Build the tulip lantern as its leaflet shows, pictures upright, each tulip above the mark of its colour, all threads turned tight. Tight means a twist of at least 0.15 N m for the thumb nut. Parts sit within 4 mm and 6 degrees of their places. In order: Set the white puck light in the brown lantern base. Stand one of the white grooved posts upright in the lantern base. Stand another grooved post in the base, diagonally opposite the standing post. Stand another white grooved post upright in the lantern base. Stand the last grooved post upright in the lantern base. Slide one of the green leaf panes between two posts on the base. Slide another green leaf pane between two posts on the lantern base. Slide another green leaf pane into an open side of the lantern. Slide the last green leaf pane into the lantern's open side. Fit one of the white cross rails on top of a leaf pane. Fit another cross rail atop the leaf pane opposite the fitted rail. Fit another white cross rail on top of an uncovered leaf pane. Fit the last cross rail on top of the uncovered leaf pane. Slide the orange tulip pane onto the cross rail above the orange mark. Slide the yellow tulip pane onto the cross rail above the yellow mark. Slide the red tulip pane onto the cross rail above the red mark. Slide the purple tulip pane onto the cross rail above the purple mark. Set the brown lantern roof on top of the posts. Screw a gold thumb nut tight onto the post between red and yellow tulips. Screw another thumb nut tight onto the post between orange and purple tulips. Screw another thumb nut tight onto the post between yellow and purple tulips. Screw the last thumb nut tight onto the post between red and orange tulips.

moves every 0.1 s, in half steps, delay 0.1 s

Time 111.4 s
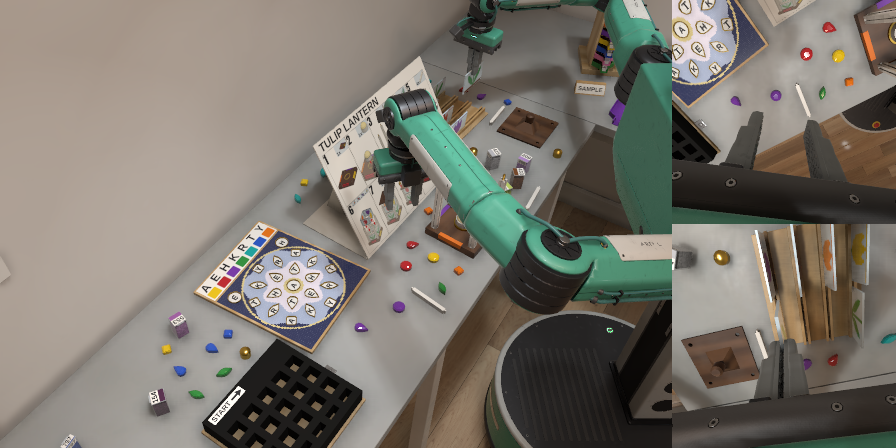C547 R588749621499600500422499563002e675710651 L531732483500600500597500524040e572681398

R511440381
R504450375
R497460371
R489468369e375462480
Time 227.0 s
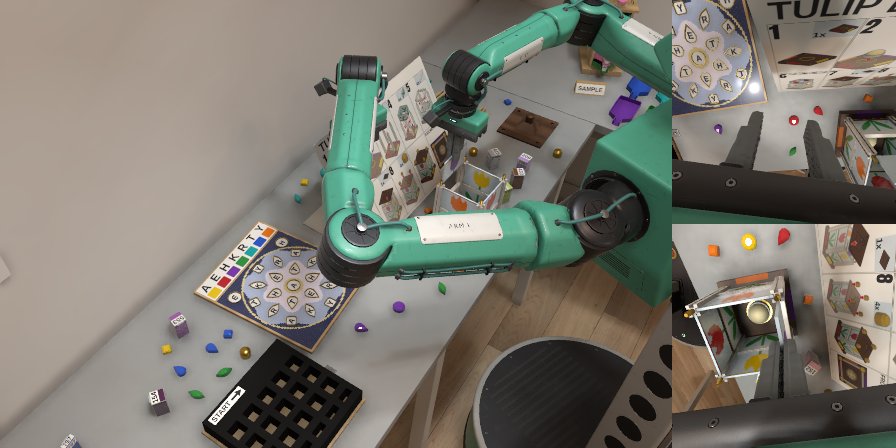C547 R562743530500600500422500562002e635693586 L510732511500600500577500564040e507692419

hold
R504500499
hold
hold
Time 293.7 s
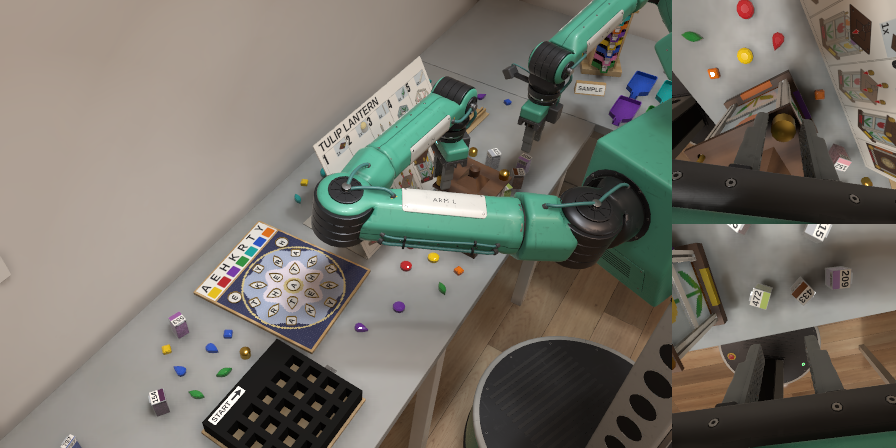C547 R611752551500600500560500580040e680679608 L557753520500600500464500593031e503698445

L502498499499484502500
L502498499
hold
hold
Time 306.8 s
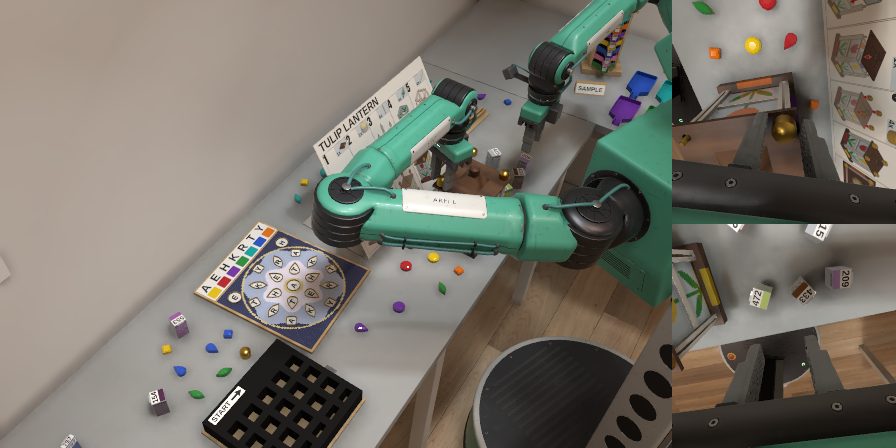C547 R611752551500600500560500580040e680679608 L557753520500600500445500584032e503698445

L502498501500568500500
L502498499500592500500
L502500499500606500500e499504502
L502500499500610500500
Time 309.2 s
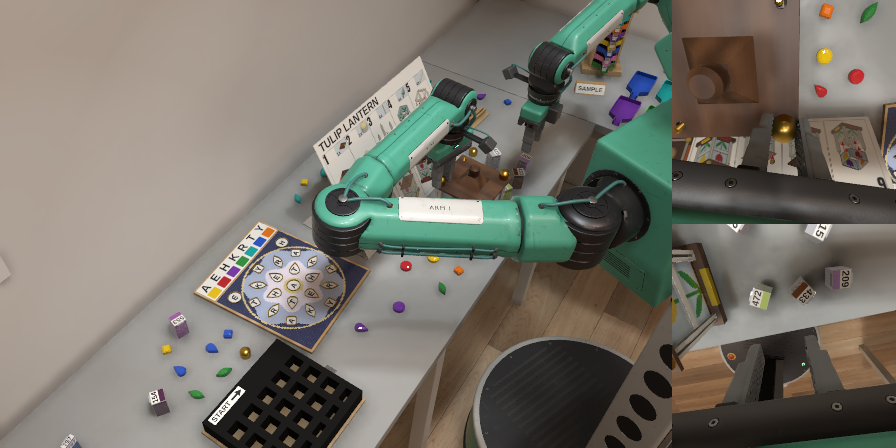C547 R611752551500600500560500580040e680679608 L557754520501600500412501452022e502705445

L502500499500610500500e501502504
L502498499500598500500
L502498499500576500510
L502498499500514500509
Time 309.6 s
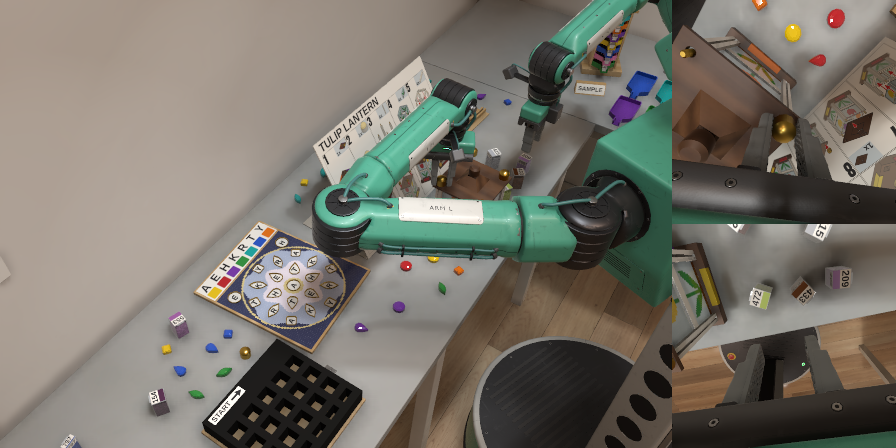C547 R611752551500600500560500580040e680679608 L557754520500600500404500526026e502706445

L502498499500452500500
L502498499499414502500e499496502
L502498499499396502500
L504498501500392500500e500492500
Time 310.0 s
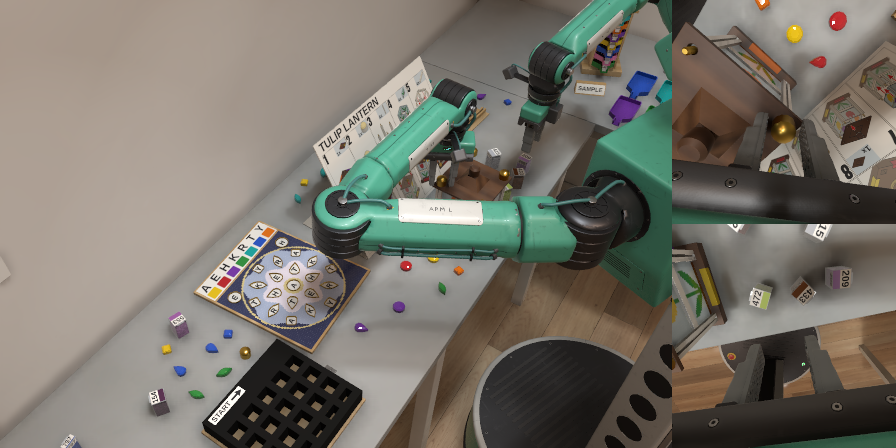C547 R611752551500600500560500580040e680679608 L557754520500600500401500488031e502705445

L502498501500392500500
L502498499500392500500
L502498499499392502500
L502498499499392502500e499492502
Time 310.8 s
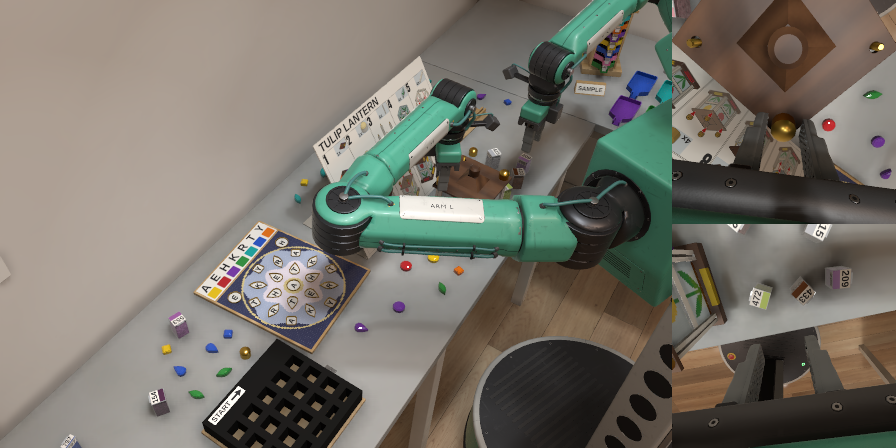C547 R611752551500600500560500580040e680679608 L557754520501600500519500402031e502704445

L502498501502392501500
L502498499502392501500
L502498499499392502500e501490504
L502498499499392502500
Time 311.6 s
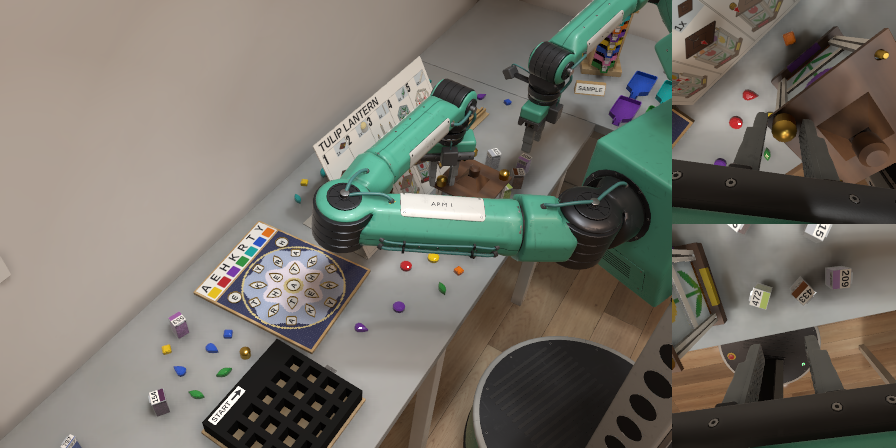C547 R611752551500600500560500580040e680679608 L557754520500600500597499525031e502701445

L502498501501392502500
L502498501499392502500
L502498499500394500500e501492502
L502498499500404500500
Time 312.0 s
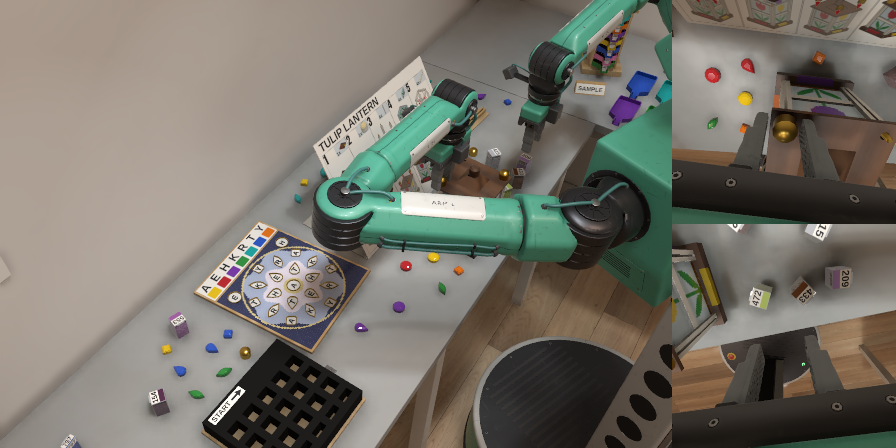C547 R611752551500600500560500580040e680679608 L557754520500600500548500588031e502700445

L502498499499420502500
L502498501499454502500
hold
L504498499500498500500
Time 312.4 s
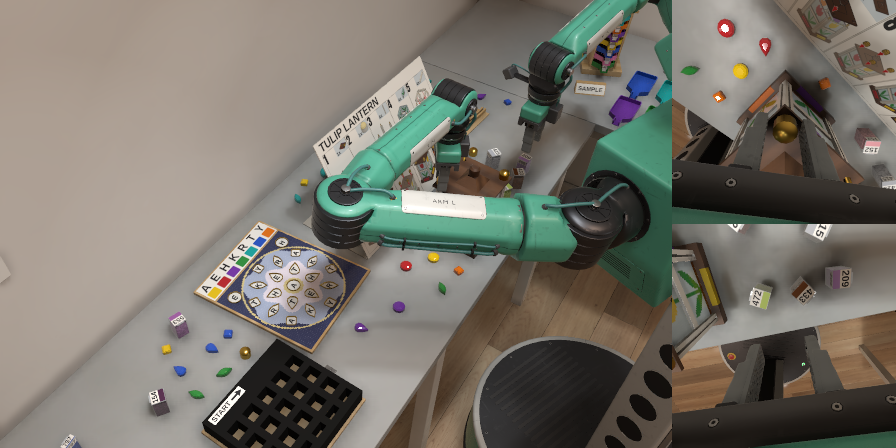C547 R611752551500600500560500580040e680679608 L557754520500600500503500600031e503700445

hold
hold
L502498501500534500469
L502498501500570500500
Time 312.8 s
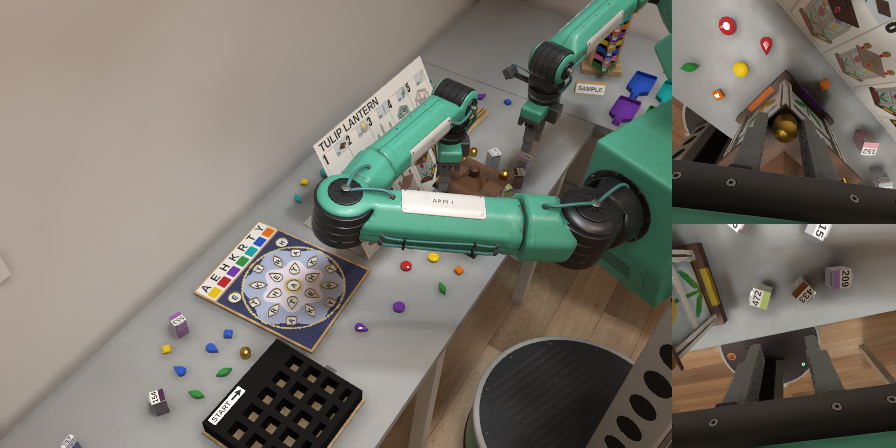C547 R611752551500600500560500580040e680679608 L557754520500600500505500600029e502700445

L502498499500590500500e499504502
L502498499501602498500
L502498499501606498500e501500498
L502498499501608498500
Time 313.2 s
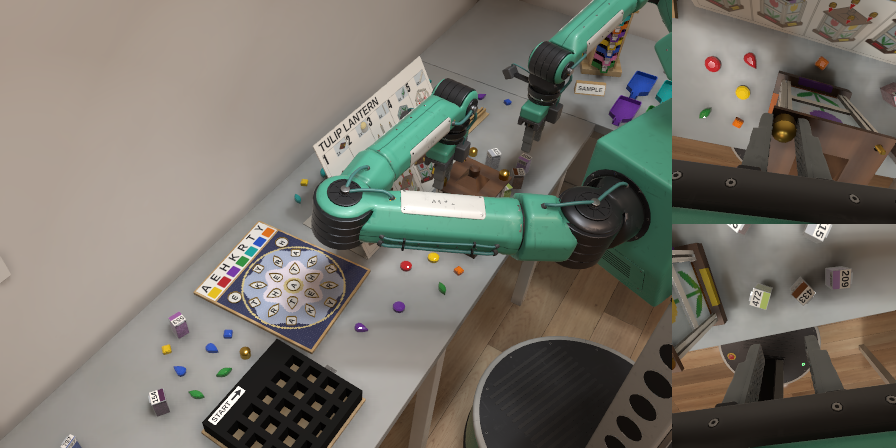C547 R611752551500600500560500580040e680679608 L557754520500600500569500573022e502700445

L502498499500608500500
L502498501500608500500
L502498501501608498500e500502500
L502498499501608498500
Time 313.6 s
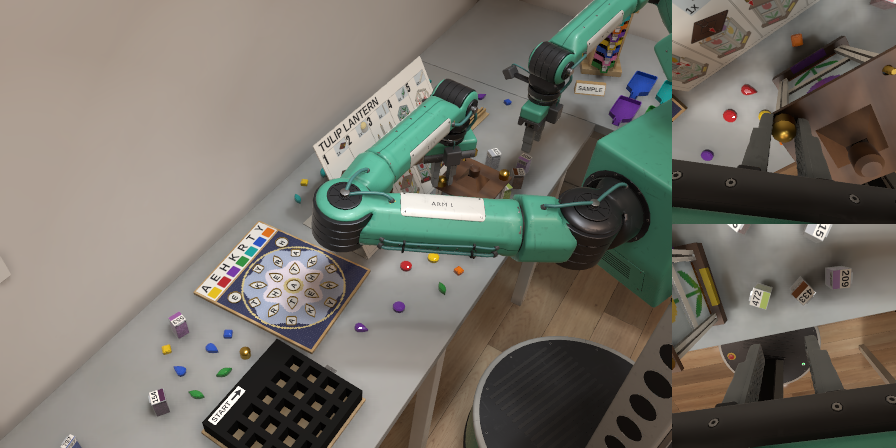C547 R611752551500600500560500580040e681679608 L557754520500600500600500499022e502702445

L502498499500608500500
L502498499498608499500
L502498499498608499500
L502498499499608498500e499504502
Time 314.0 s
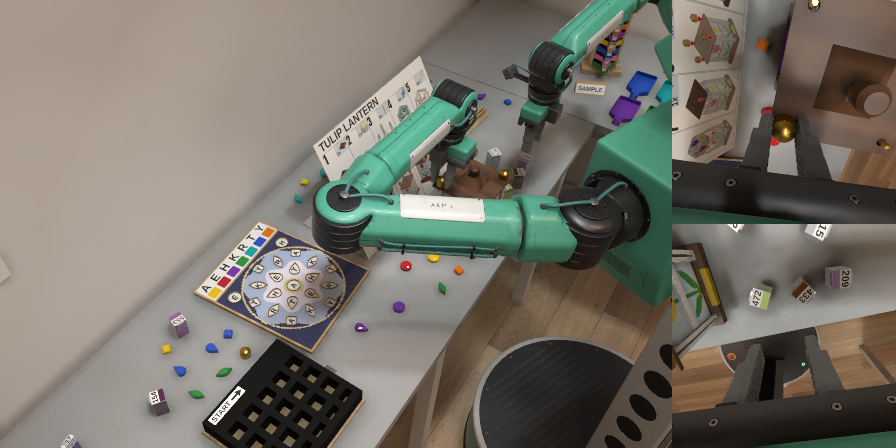C547 R611752551500600500560500580040e680679608 L557754520500600501568500427022e502704445

L502498499499608498500
L502498499500608500500
L502498499500608500500e501504504
L502498499498602499500
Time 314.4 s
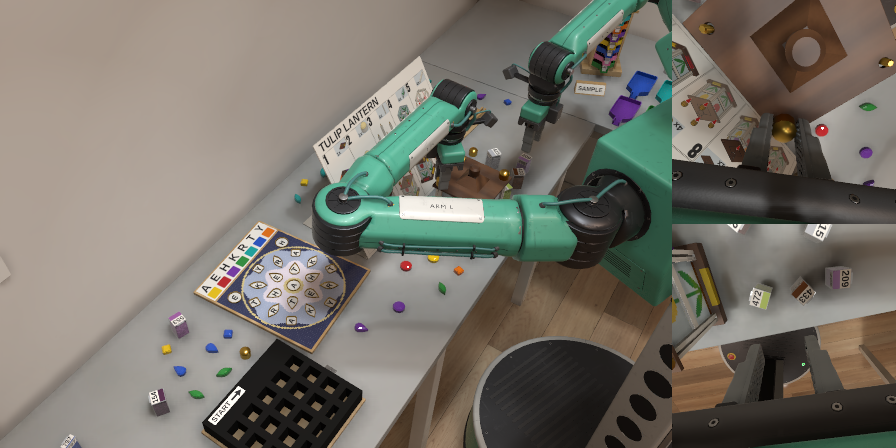C547 R611752551500600500560500580040e680679608 L557754520500600501493501400022e502704445

L502498499498578499500
L502498499500500500500
hold
hold
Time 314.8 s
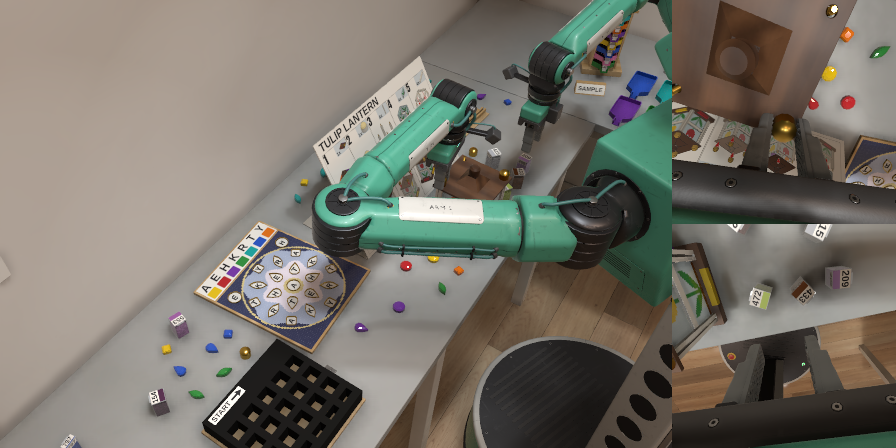C547 R611752551500600500560500580040e680679608 L557754520501600501464501407022e502705445

hold
hold
L502498499500500500500
L502498499500510500500
L502498499500520500500
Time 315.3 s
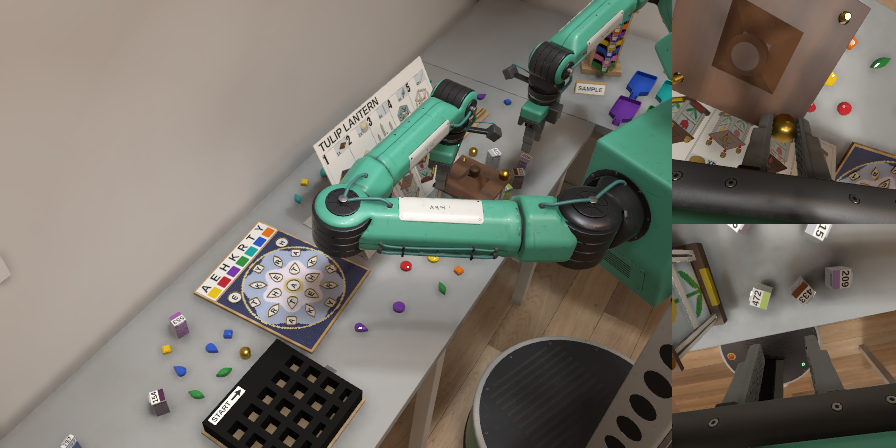C547 R611752551500600500560500580040e680679608 L557754520501600501462501407022e502705445

L502498499500518500500
hold
hold
R506486502500506500500 L502498499500502500510
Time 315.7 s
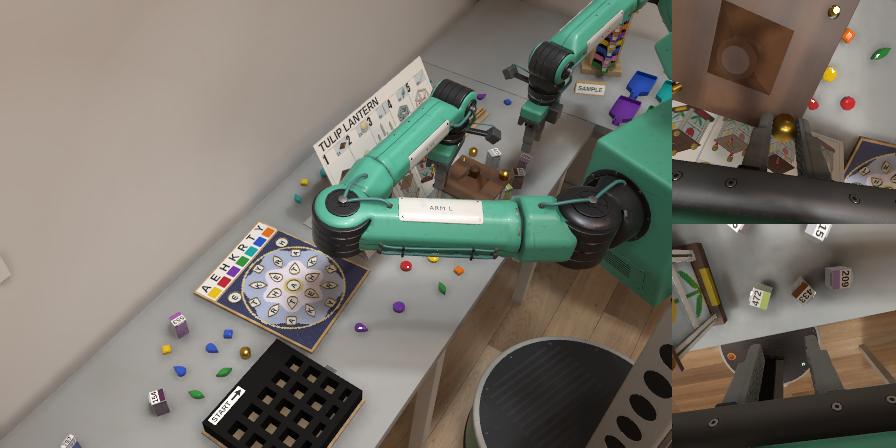C547 R611752551500600500560500580040e680679608 L557754520501600501456501410022e502705445

R511470505500514500500 L502496499500502500508
R525450517500528500500 L502482499
R542436528500542500500 L501466498499500502500
R562436541502552501500 L490454491499494502500
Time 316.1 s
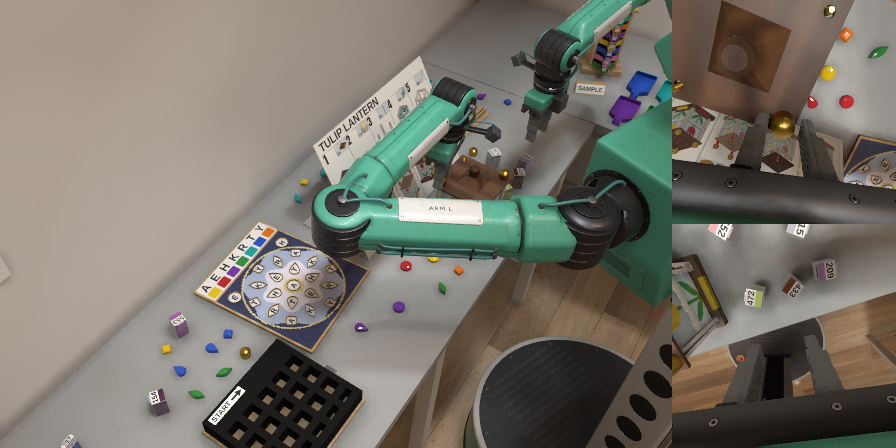C547 R615742555500600500575500566040e689674608 L557750520501600501455501410030e502704445

R572446550502558501500 L476454479500486500500e501476463
R573458552500556500500 L457474460500476500500e503488433
R570470549501548498500 L438498444500468500500
R554482537501534498500 L420518434500458500500
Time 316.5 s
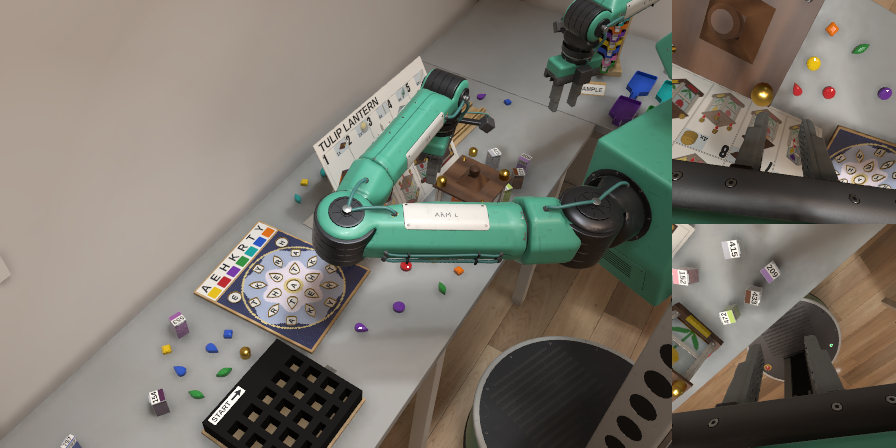C547 R631733566499600500595501531040e713671608 L547745512500600501471501404030e503702430

R533492523501518498500 L412526427498450501500
R516498510501508498500 L408532424498444501500
L408534424499440502500
L410534425499436502500
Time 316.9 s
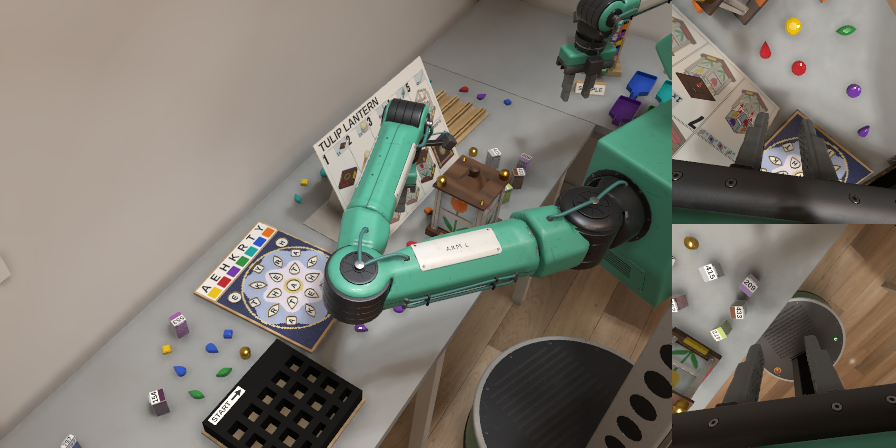C547 R635732569500600500598500522040e719671607 L527752497500600500513500401030e509707405

R502498499 L412534425499434502500
L414534426499434502500
L415534428499432502500
L417534431499432502500
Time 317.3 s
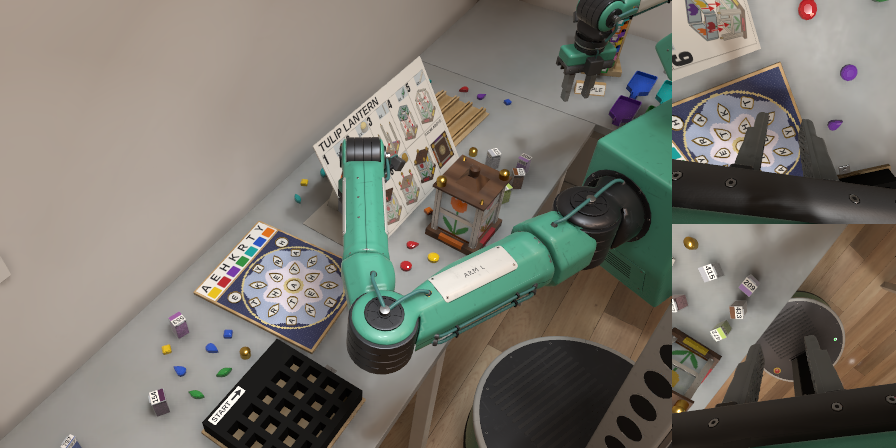C547 R635732569500600500598500522040e719671607 L507760481500600500560500420030e518708388

L415534430499434502500
L413532428499434502500
Re498504501 L412532425499434502500e522506473
Re501496498 L410532425499436502500
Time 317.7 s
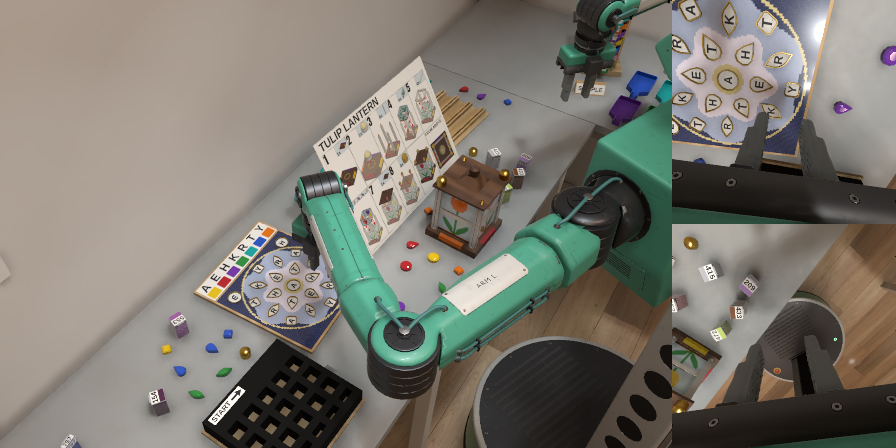C547 R635732569500600500598500522040e719672607 L487768465500600500591499459030e525708380

L410530425499438502500
L410528425499440502500
L410526425499444502500
L413520428499452502500
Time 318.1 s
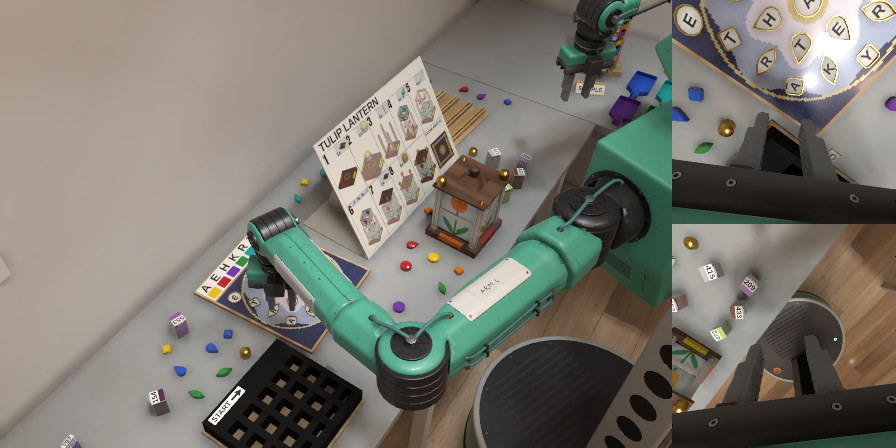C547 R635732569500600500598500522040e719671607 L466775448501600500600499504030e526708378

L422512436499462502500
L444506454499474502500
L466502472499486502500
L486496490499494502500
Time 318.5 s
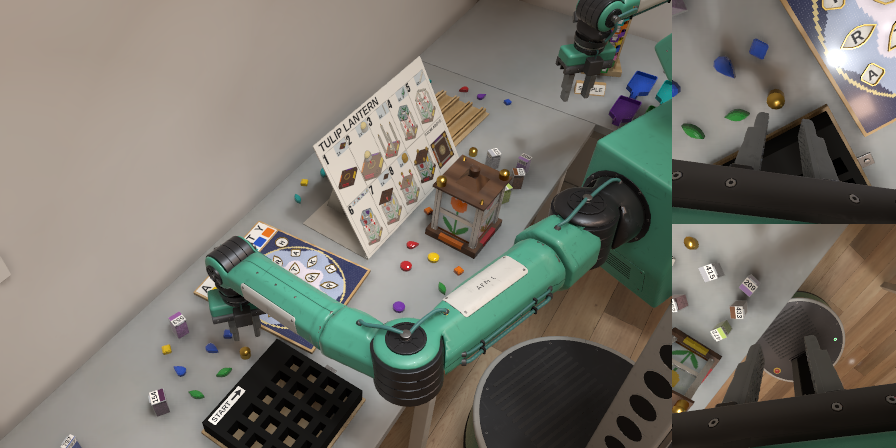C547 R635732569500600500598500522040e719671607 L453778438501600500597499526030e525708379

L498496499
hold
hold
L502496501
hold
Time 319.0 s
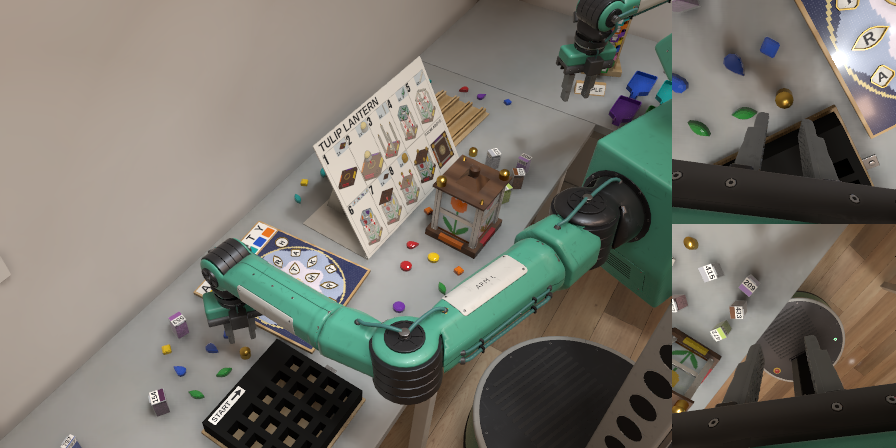C547 R635732569500600500598500522040e719671607 L452777438500600500596500527030e525708380

hold
L502494501
hold
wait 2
L501518502
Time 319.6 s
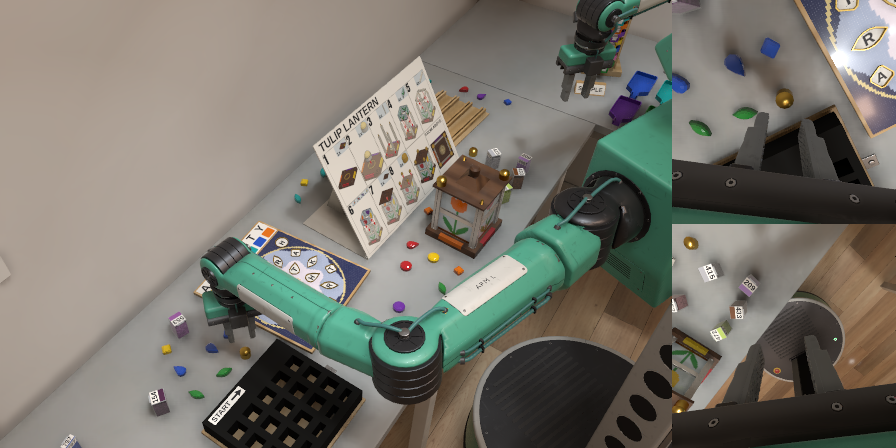C547 R635732569500600500598500522040e719671607 L452777438500600500596500527030e524708380

L501538504
L503554503
L504558501
L502546501
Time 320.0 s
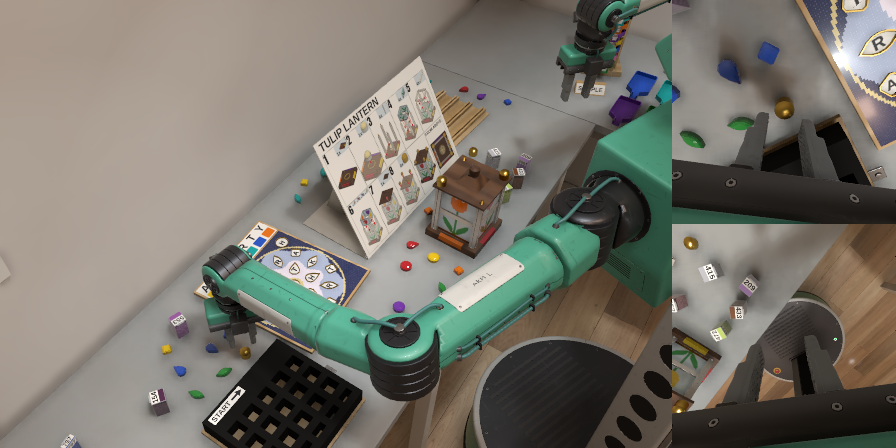C547 R635732569500600500598500522040e719671607 L452785438500600500596500527030e523708381

L502528499
L502514499
L502504501
hold
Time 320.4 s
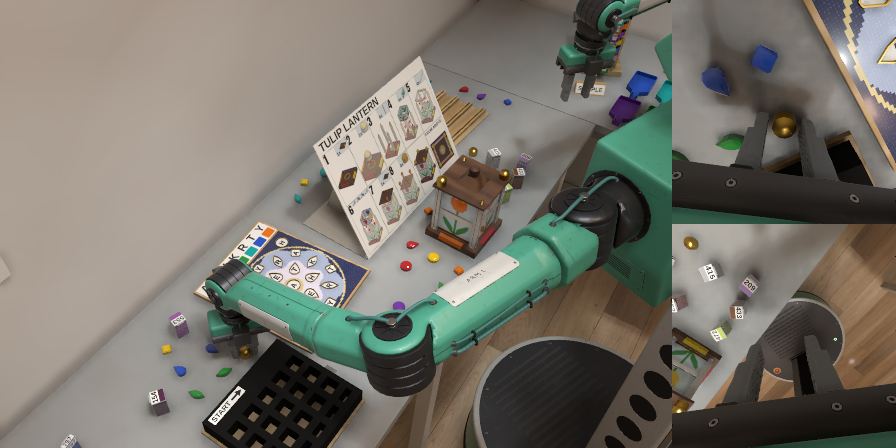C547 R635732569500600500598500522040e719671607 L452793438500600500596500527030e522709383

hold
L502498499500500500470
hold
hold
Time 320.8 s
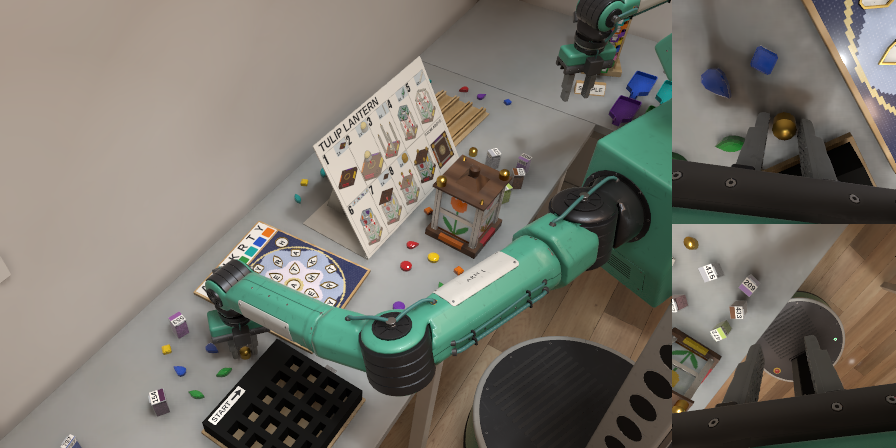C547 R635732569500600500598500522040e719671607 L452793438500600500596500527022e522709383

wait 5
L504500499
hold
hold
hold
L502482499
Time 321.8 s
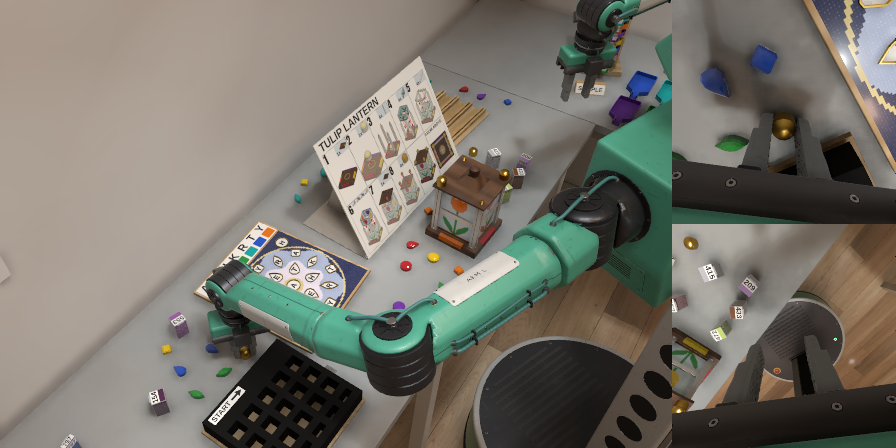C547 R635732569500600500598500522040e719671607 L452793438500600500596500527022e522709383

L504460501
L507426506500494500500
L516398510500486500500
Re499500502 L535388526500476500500e512504485
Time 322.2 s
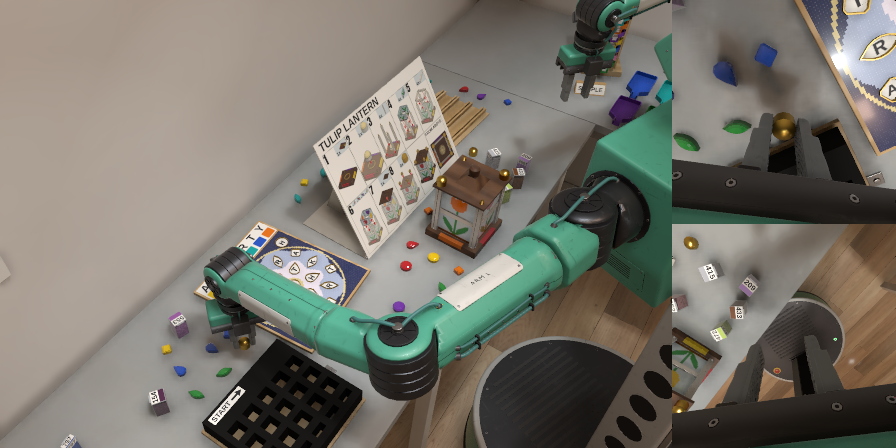C547 R635732569500600500598500522040e719671607 L453782439500600500595500530022e523708381

L554394545500470500500
L569408559500464500500
L582422567498460499500
L590434575500458500500
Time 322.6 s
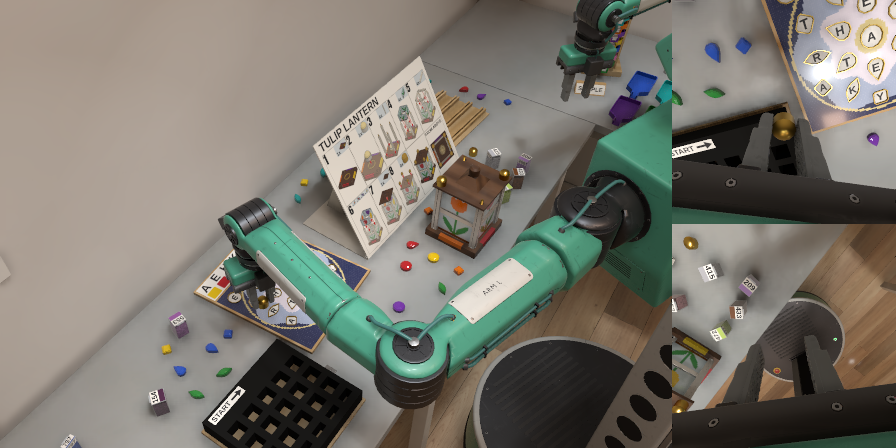C547 R635732569500600500598500522040e719671607 L467758451500600500584500555022e526708378

L593446578500456500500
L597454581501454498500
L600460584501454498500
L602466585500454500500
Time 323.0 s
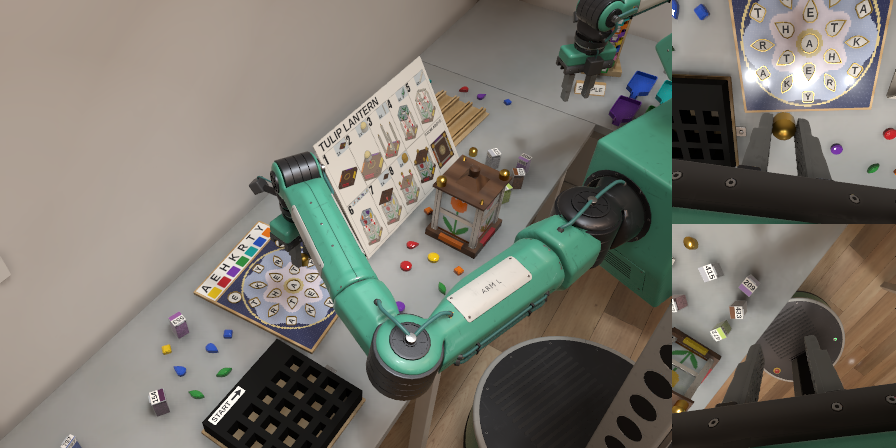C547 R635732569500600500598500522040e719671607 L488748468500600500561500580022e522708382

L602470585500454500500
L604474585500456500500
L604478585500460500500
L603482587501464498500e458488582
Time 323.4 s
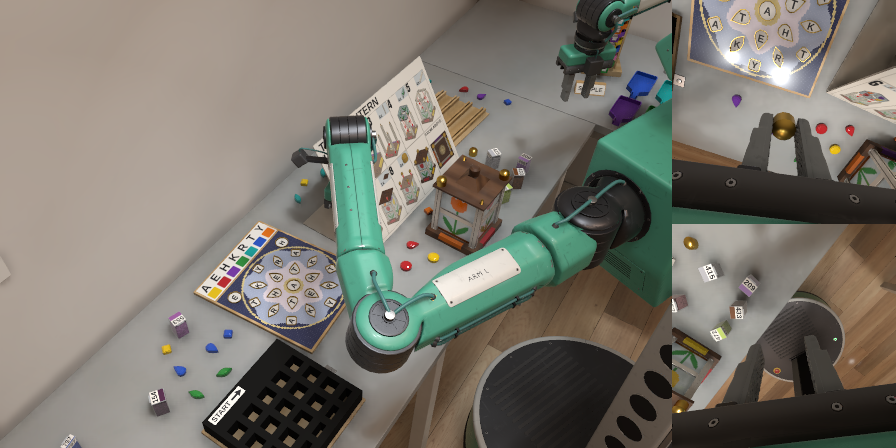C547 R635732569500600500598500522040e719671607 L510743486499600500532501595022e514707395

L603484587501468498500e457482592
L604486585502476501500e459484601
L604490585502484501500e464484615
L604494585501492498500e469482626
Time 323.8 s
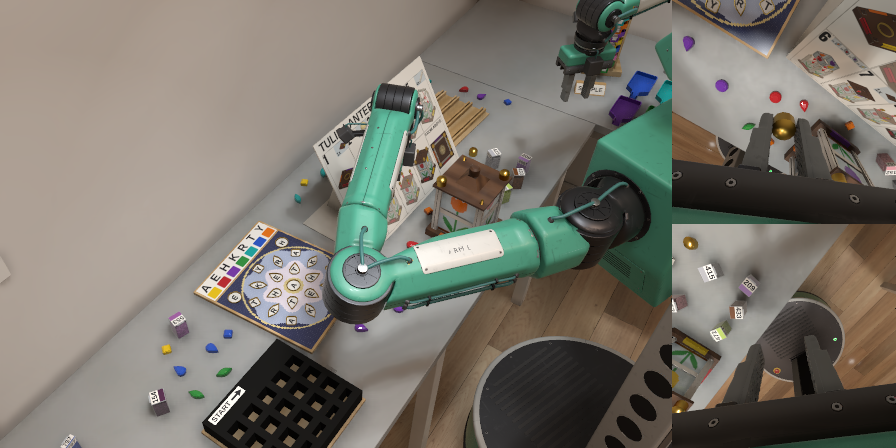C547 R635732569500600500598500522040e719671607 L529740502499600500515500599022e508704410

L602496585e476482630
L599500582e486480631
L596502577502500501500e497486631
L590504573e504488625
